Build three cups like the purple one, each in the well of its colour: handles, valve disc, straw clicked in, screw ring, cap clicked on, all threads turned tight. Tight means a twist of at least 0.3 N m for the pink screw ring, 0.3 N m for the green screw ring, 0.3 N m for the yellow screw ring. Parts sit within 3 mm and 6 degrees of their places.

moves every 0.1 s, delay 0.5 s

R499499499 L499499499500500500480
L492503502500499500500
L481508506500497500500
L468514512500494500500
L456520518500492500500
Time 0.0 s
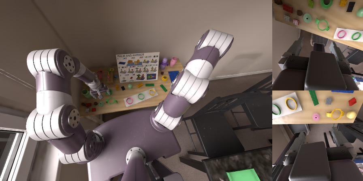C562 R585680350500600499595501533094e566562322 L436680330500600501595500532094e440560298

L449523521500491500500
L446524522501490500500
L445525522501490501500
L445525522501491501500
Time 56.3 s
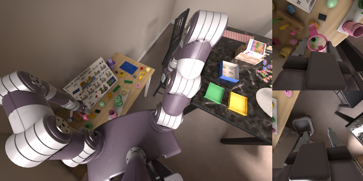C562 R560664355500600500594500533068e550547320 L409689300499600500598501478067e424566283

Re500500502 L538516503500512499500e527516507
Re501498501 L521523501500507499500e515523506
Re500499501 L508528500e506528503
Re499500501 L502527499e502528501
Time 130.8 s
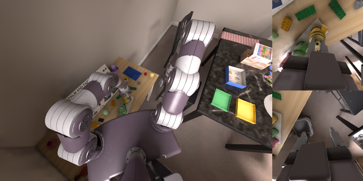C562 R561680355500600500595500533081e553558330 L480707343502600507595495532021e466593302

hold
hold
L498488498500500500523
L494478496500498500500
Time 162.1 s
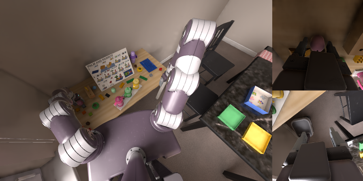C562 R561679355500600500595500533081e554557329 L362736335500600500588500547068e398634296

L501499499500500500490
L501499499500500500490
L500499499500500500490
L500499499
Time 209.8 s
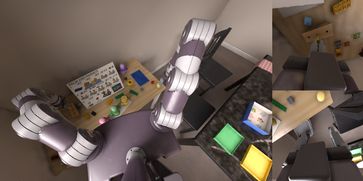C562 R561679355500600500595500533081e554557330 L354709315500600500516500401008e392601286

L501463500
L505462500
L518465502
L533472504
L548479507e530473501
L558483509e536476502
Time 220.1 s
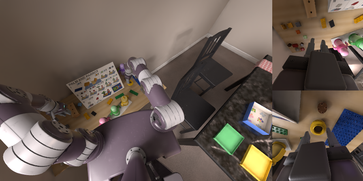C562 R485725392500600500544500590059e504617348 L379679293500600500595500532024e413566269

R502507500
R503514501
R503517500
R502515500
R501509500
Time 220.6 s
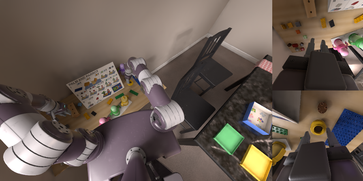C562 R485726392500600500544500590059e504617348 L379679293500600500595500532024e413566269

hold
hold
R501499498500500500460
R501499499500500500460
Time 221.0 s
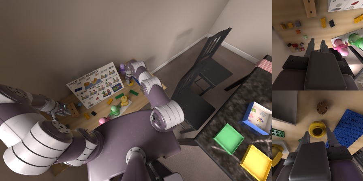C562 R485733393500600500544500590059e505625347 L379679293500600500595500532024e413565269

R501499499500500500460
R501499499500500500490
R501499499500500500490
R501499499500500500490
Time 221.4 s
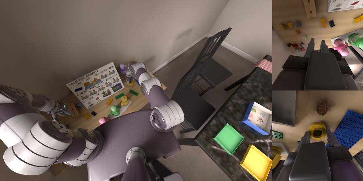C562 R485733393500600500544500590043e505626347 L379679293500600500595500532024e413566269

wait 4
R501485499
R501470498500499500500
R500461495500495500500
R499460488500488500500
R498461475500474500500
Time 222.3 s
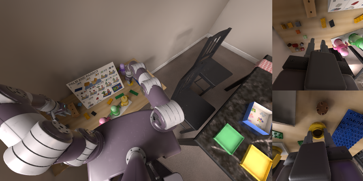C562 R485732392500600500544500590041e505626347 L379679293500600500595500532024e413565269

R497464462499461500500
R496465454499452499500
R496466451500449499500
R496466450500447499500
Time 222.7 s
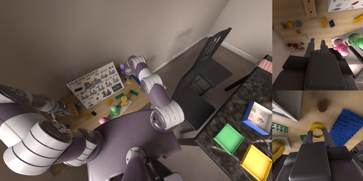C562 R485717389500600501532499595041e504609348 L379679293500600500595500532024e413566269

R496466450499447499500
R496466450499447499500
R496469450499447500500
R495477450499447500500
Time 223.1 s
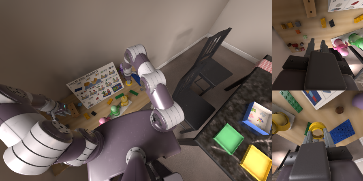C562 R483704373500600501472499596041e501586341 L379679293500600500595500532024e413566269

R495487451499447499500
R496495453500450499500
R497500457500455500500
R498506468499466500500
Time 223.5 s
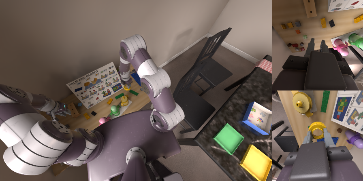C562 R481690352500600501413499549041e499569328 L379679293500600500595500532024e413566269

R499510479499478500500
R500507490499489500500 L502499500
hold
R501500499
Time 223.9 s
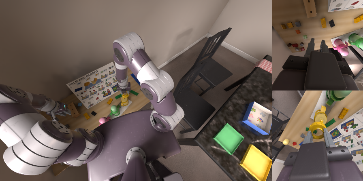C562 R479687333500600501402500479041e494563318 L379679293500600500595500532024e413566270

hold
hold
hold
R495500510
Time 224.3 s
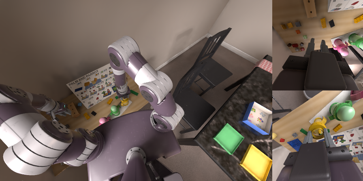C562 R479690328500600500408500460041e491565316 L380679293500600500595500532024e413566269

R490503520499500499500
R491511518495500495500
R494519511493500491500
R496522506492500491500
R497520503493500492500
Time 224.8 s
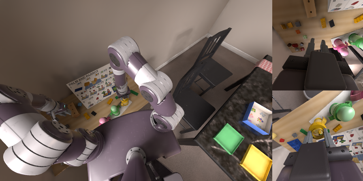C562 R478690328500600500408500460041e491565317 L380679293500600500595500532024e413566270

R499512501
R501503500499500499500
hold
hold
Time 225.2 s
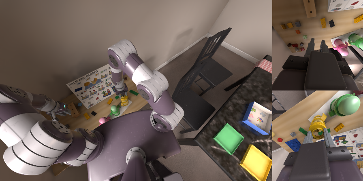C562 R474696335510599492409506460041e487576323 L379679293500600500595500532024e413566269

hold
R501502500
R501503500499499499500
R502502499
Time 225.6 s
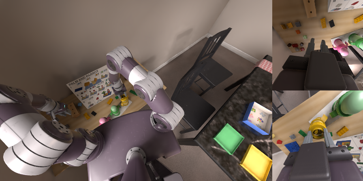C562 R474701335515598486409509459041e485580325 L380679293500600500595500532024e413565269

R503501497
R504500497
R504499497
R503500498501500502500
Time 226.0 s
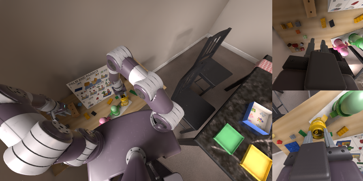C562 R474702336516598486409509459041e485581325 L380679293500600500595500532024e413566269

R502500499503500503500
R502500499504501503500
R502500498503501503500
R502500498503500503500
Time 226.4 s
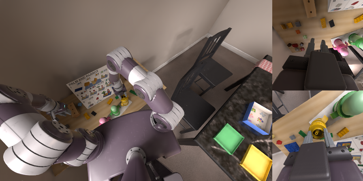C562 R475702335516598486410509458041e485581325 L380679293500600500595500532024e413566269

R502500499503499504500
R502501499503500504500
R502501499503500503500
R502500499503500502500
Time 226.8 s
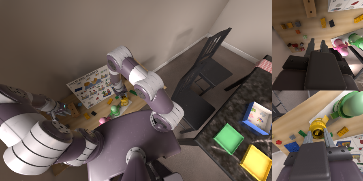C562 R475702334512599490409507459041e485580324 L380679293500600500595500532024e413566269

R502500499503500502500
R501501499503500503500
R501501499502500503500
R502501499502500503500
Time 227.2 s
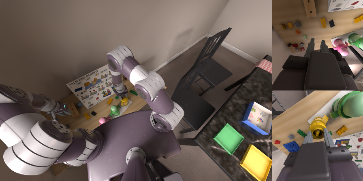C562 R475703334507600494409504459041e486579324 L380679293500600500595500532024e413566269

R502501499503500503500
R501501500503500503500
R501501500502500502500
R501502500
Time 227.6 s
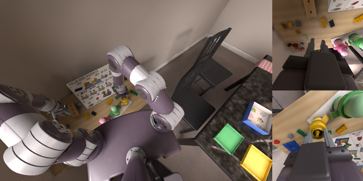C562 R475704334503600498409502459041e486578323 L380679293500600500595500532024e413566269

R501502500
hold
R501500499
hold
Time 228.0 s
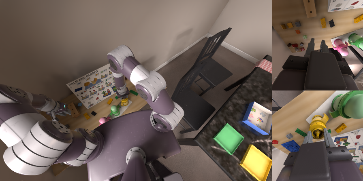C562 R475704334499600502409500459041e487578323 L380679293500600500595500532024e413566269

hold
R502501500501500501500
R502502500501504501500
R502503499500523500500
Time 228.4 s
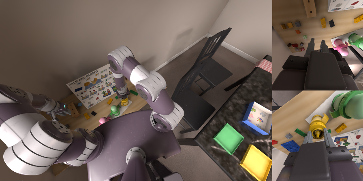C562 R476705334499600502409500459041e486579323 L380679293500600500595500532024e413566269

R502503499499543500500
R502503498499552500500
R502503498500554501500
R503503498500555501500
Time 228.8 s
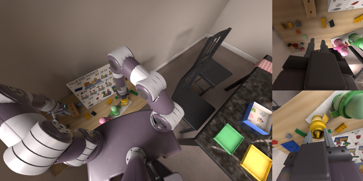C562 R475705334498600503408499461041e487579323 L380679293500600500595500532024e413566270

R503503498499555501500
R503503498499555501500
R502503498499555501500
R502503498499556500500
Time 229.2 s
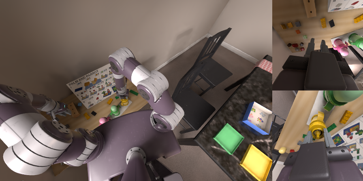C562 R475706334500600503404499529041e488580321 L380679293500600500595500532024e413566270

R503503498499556500500
R503503498499555501500
R503503497499555501500
R503503497499555500500
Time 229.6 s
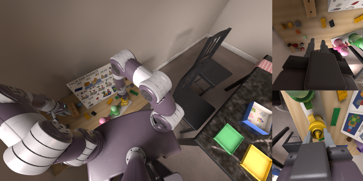C562 R475706334501600502455499589041e489581320 L380679293500600500595500532024e413566270

R503503497499555500500
R502503497498555501500
R502503497498555501500
R502503497498555501500
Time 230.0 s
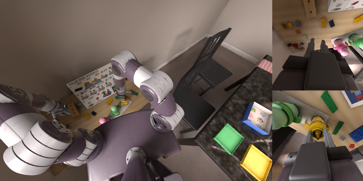C562 R475706334502600501524499597041e490581320 L380679293500600500595500532024e413566270

R502503497499555501500
R501503497499555501500
R501503498499555501500
R501503499499555501500
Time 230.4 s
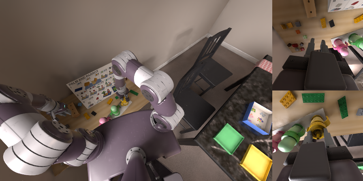C562 R475706334501600499591500541041e490582320 L380679293500600500595500532024e413566270

R501503499499555501500
R501503498499555501500
R501503498499555501500
R501503498499555501500e497502502
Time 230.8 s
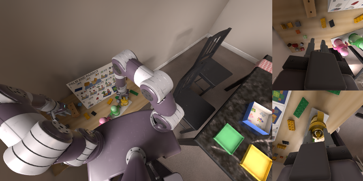C562 R475706334499600499593501463041e490581321 L379679293500600500595500532024e413566270

R501503499499555500500
R501503499499555500500
R501503499499552500512
R501501498499533500500
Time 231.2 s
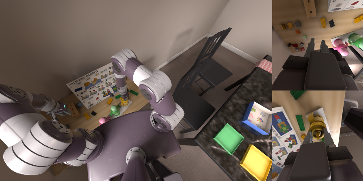C562 R475706334497600500546501411041e489581322 L379679293500600500595500532024e413566270

R501499499500512500500
R501496499
R501495499500497500500
R501497499500478500500
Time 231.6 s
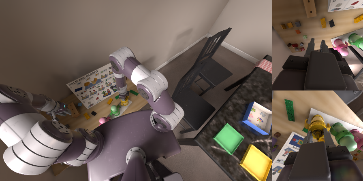C562 R475706334497600501460500408049e487580325 L379679293500600500595500532024e413566270

R501499499501458500500
R502499499501448500500
R501499499500447500500
R501499499500447500500
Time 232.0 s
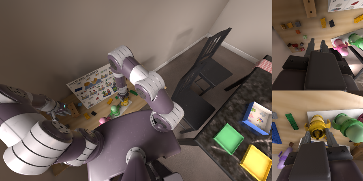C562 R475706334498600501452500412053e486579324 L380679293500600500595500532024e413566269

R501499499500446500500
R502499499500446499500
R502500500501447499500
R501500500501447500500
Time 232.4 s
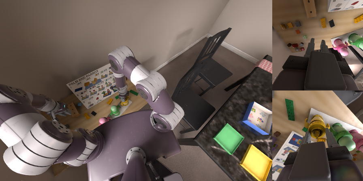C562 R476705334497600500519500402053e488580323 L380679293500600500595500532024e413566269

R501499499500447500500
R501499499500447500500
R501499499501447500500
R502499500501446500500
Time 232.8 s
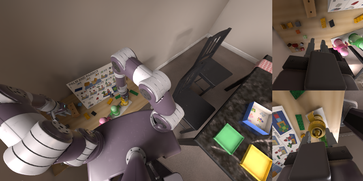C562 R476705334499600498578500437053e490580322 L380679293500600500595500532024e413566269

R502500500500446499500
R501500500500447499500
R501499499501447500500
R502499499501447500500
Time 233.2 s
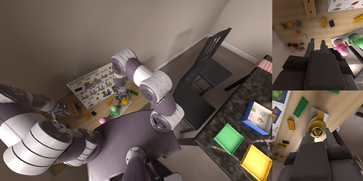C562 R476705334500600498598501521053e490581321 L380679293500600500595500532024e413566269

R502499500501447499500
R501499500501447499500
R501500500500447500500
R501500500500447500500
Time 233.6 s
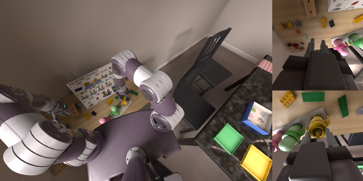C562 R476705334502600499561500579053e490581320 L380679293500600500595500532024e413566269

R501499500501447500500
R501499499501446500500
R501500499501450500500
R501501500500469499500
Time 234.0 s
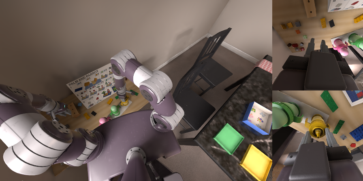C562 R476705334502600501487499599053e489581320 L380679293500600500595500532024e413566270

R501502500500489500460
R501502500500498500460
R501501499500500500460
R501501499500501500490
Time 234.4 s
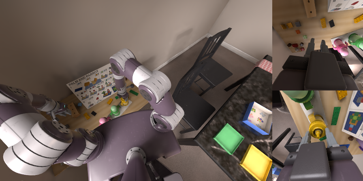C562 R476705334501600502420499560053e488580321 L380679293500600500595500532024e413566269

R501501499500501501490
R502501499500501501490
hold
hold
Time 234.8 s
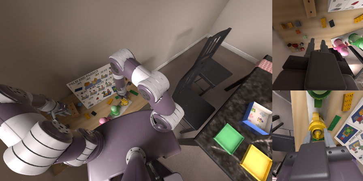C562 R476706334501600502410500544041e488581321 L380679293500600500595500532024e413566270

hold
hold
R501502500500512500500
R501505500500532501500
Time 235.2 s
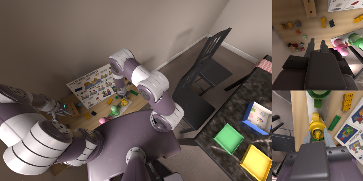C562 R476706334501600502410500544041e488581322 L380679293500600500595500532024e413566270

R502508499501547502500
R502509499501552502500
R502510499500553502500
R503510499499553502500
R503510499499553502500
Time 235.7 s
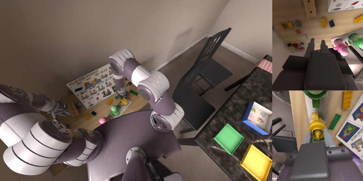C562 R475706335501600502427499569041e488581322 L379679294500600500595500532024e413566270

R503510499499553501500
R503511499500553501500
R503511498500553501500
R503511498500553502500
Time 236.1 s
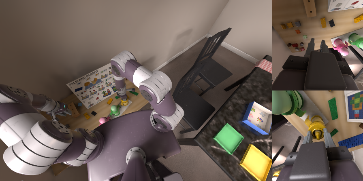C562 R475707335500600503486497599041e489582320 L379679294500600500595500532024e412566270

R503511498500553502500
R503511499500553501500
R503511498500553501500
R503511498500553501500
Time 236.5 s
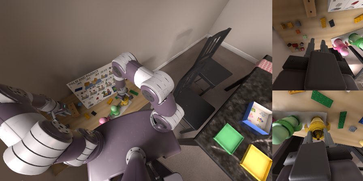C562 R475707335501600503566498575041e490583319 L379679294500600500595500532024e412566270

R502512498500553502500
R502512498500553502500
R502511498500553502500
R502511498500546503500
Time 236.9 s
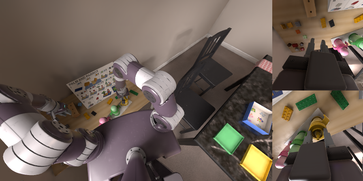C562 R475707335501600503600499508040e492584318 L379679294500600500595500532024e412566270

R501512498500533502500
R501512499501524502500
R502511499501521502500
R501511499501521502500
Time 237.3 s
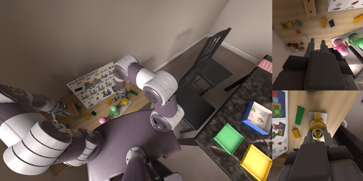C562 R475707335502600502578500437040e492585317 L379679294500600500595500532024e412566270

R501512499501521502500
R501512499501521502500
R502512499501521501500
R502512499501521501500
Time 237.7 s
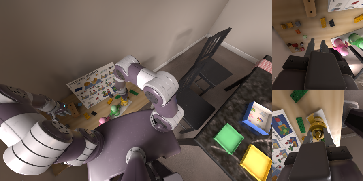C562 R475707335501600501551500414041e493585317 L379679294500600500595500532024e412566270

R502512499502521501500
R502512500502521501500
R501512500501522501500
R500500501500498500500
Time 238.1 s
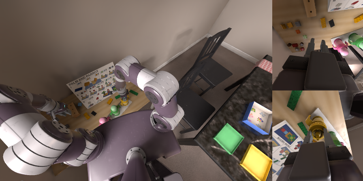C562 R475708335501600501524501403041e493585317 L379679294500600500595500532024e412566270

hold
hold
hold
hold
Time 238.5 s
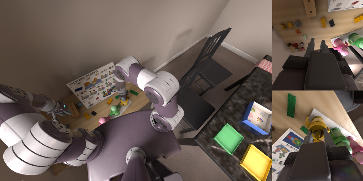C562 R475707335501600501499501400041e493585317 L379679294500600500595500532024e412566270

hold
R501499499500500500513
hold
hold
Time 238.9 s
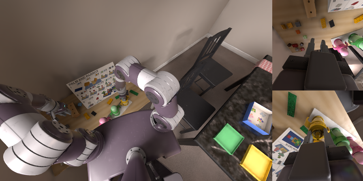C562 R475707334501600501509501400041e494585316 L380679293500600500595500532024e413566269

hold
hold
hold
hold
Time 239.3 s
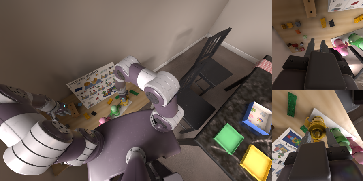C562 R475707334501600501509501400054e494585315 L380679293500600500595500532024e413566269

R501500500
R502500500
R502500500
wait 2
R502486500
R504472502
R512466507500502500500
